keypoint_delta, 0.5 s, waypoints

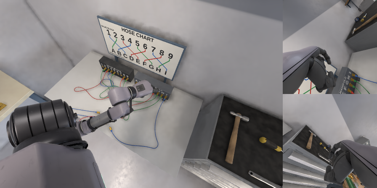R 371 600 -205, 49 86 11, 64 -45 62, 12, tips 16 27 109, 23 66 110, 5 44 74, -11 40 66, -27 37 59. L 52 600 329, 33 86 38, -85 45 -27, 12, tips 16 -28 108, 23 -66 109, 5 -43 74, -11 -40 66, -27 -38 59. Base. Head 59 62. Camera 896, 0 88 47, 100 0 0

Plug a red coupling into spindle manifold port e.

R500500500503498503497502497t500500500i501500500r500500500l500500499 L416562528481510477459517499t500500500i501500500m500500500r500500500l500500500 B500500500 E499500
